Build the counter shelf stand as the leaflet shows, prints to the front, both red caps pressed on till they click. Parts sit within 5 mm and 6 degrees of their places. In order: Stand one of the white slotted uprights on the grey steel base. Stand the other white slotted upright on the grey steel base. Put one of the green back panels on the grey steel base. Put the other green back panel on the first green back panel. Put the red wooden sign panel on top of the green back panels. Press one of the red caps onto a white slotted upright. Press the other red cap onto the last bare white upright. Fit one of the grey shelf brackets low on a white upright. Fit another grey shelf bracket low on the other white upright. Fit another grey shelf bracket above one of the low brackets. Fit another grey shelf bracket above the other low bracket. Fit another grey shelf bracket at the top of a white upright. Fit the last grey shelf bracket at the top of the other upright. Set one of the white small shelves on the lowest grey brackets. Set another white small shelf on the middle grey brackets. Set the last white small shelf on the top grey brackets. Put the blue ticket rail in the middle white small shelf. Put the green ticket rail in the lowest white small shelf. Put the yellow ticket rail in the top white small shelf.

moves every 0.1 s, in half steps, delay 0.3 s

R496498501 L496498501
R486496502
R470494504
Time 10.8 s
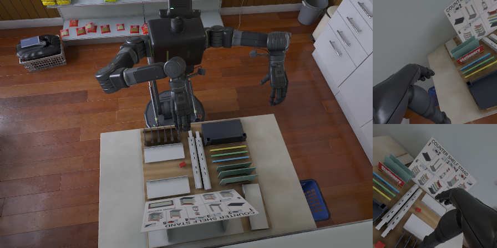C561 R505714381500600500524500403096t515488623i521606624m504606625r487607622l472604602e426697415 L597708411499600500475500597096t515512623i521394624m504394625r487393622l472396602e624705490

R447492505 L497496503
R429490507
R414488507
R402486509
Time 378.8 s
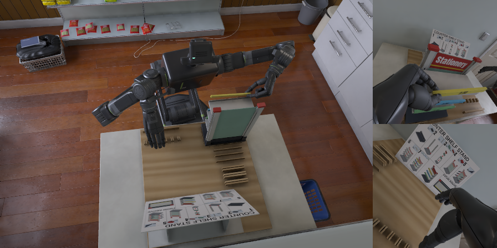C561 R478733370500600500532500405096t515488623i521606624m504606625r487607622l472604602e414740399 L579717415415550485478492597000t515462624i516445625m507455563r490457556l478458551e647734506

L503500489
L501502491
L499504498
L498508501
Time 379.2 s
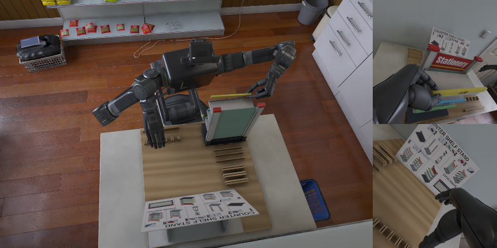C561 R478733370500600500532500405096t515488623i521606624m504606625r487607622l472604602e414740399 L580717414416552489480489597000t515462624i516445625m507455563r490457556l478458551e647732503

L499510503
L501508502501500497500
L499504503502500493500
L497500503503500489500
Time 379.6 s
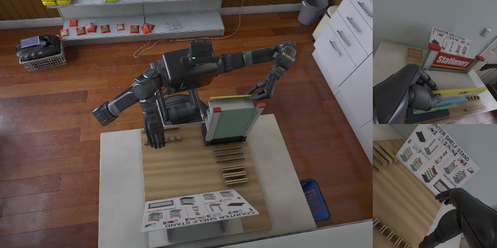C561 R478733370500600500532500405096t515488623i521606624m504606625r487607622l472604602e414740399 L580719413416552489480489597000t515462624i516445625m507455563r490457556l478458551e647732504

L497498503503500489500
L497498503501500489500
hold
hold
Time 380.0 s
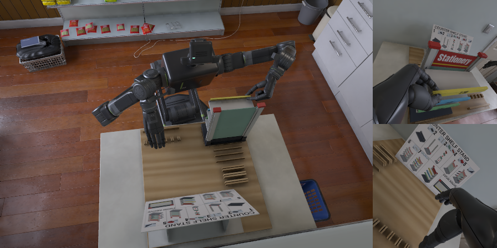C561 R478733370500600500532500405096t515488623i521606624m504606625r487607622l472604602e414740399 L580719414419558490480489597000t515462624i516445625m507455563r490457556l478458551e646731503

hold
Lt501493498i501506498
L499498503t500499500i500501500
Lt500501500i500499500
Lt500502500i500498500
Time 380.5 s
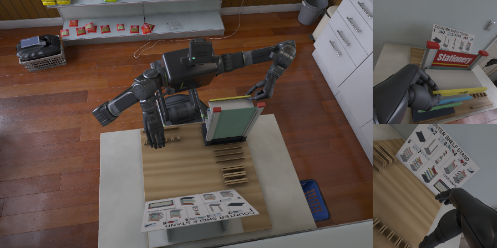C561 R478733370500600500532500405096t515488623i521606624m504606625r487607622l472604602e414740399 L580720414420560490479490597000t515463624i516445625m507455563r490457556l478458551e646730502

Lt500502500i499497500
Lt500502500i499497500
Li499496500
hold
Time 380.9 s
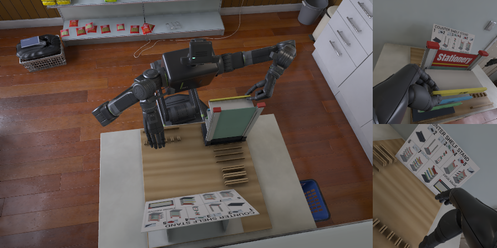C561 R478733370500600500532500405096t515488623i521606624m504606625r487607622l472604602e414740399 L580719414420560490479490597001t515465625i516444625m507455563r490457556l478458551e646730502

L500498500i499496500
hold
Li499497501
hold
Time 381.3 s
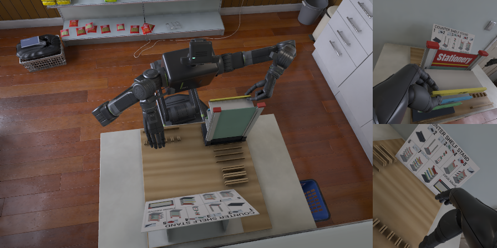C561 R478733370500600500532500405096t515488623i521606624m504606625r487607622l472604602e414740399 L580719414420560490480490597003t515467625i516442625m507455562r490457556l478458551e646730502

hold
hold
L503494503
L509488503
L521480506
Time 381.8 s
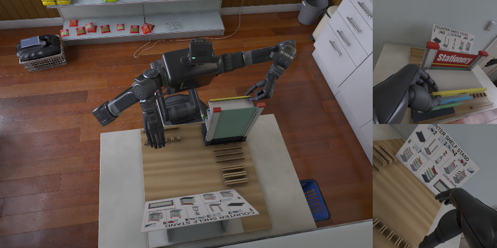C561 R478733370500600500532500405096t515488623i521606624m504606625r487607622l472604602e414740399 L580719414420560490479490597004t515466624i516441625m507455562r490457556l478458551e646730502

L530478509m500499503r500501502l500500502e502506499
L544478511m500500505r500502506l500501504e503510501
L552482512t500503500i500498500m500502508r500502504l501502506e503512503
L549482520t500508500i499493500m500501504r500503504l500501504
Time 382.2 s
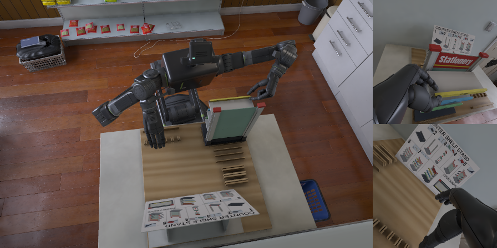C561 R478733370500600500532500405096t515488623i521606624m504606625r487607622l472604602e414740399 L583716414420560490480490597005t515466624i515439626m507455563r490457556l478458551e646730503

L537482530t501513500i500488500m500502505r500502504
L535480543m500501504l500500502
L539478548t500507500
L539478548i500498500m500499502r500499502l501501502
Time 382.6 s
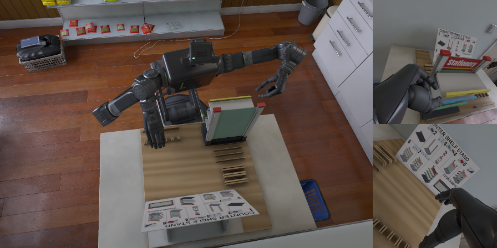C561 R478733370500600500532500405096t515488623i521606624m504606625r487607622l472604602e414740399 L593713418420560490480490597015t515474625i515432626m507456570r490461562l478460557e647733505

L533480542
L526484534
L519488525
L509492516
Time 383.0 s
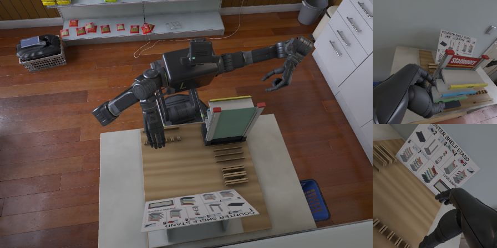C561 R478733370500600500532500405096t515488623i521606624m504606625r487607622l472604602e414740399 L601709427420560489479490597024t515480625i515426626m507456574r490460565l479461559e647735510

hold
hold
hold
hold
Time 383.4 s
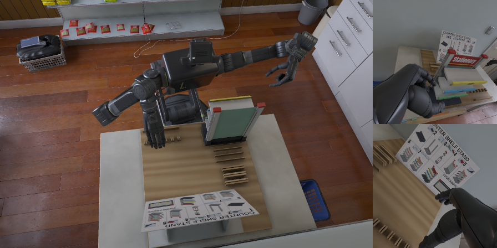C561 R478733370500600500532500405096t515488623i521606624m504606625r487607622l472604602e414740399 L604708430420560490479490597025t515481625i515426626m507456574r491460566l479461559e647736511

hold
hold
hold
hold
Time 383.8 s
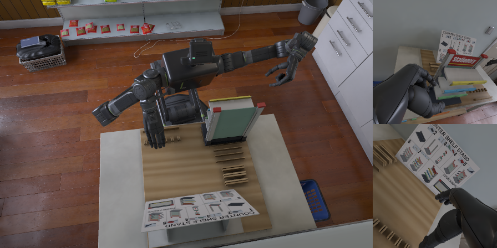C561 R478733370500600500532500405096t515488623i521606624m504606625r487607622l472604602e414740399 L604708430420560490480490597025t515481625i515426626m507456574r491460566l479461559e647736511

hold
hold
hold
hold
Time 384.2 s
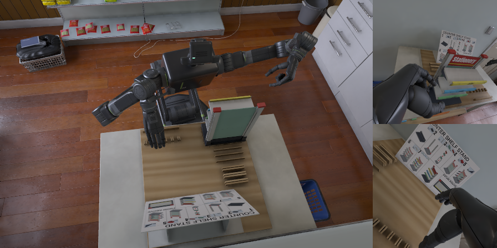C561 R478733370500600500532500405096t515488623i521606624m504606625r487607622l472604602e414740399 L604708430420560490480490597025t515481625i515426626m507456574r491460566l479461559e647736511

done
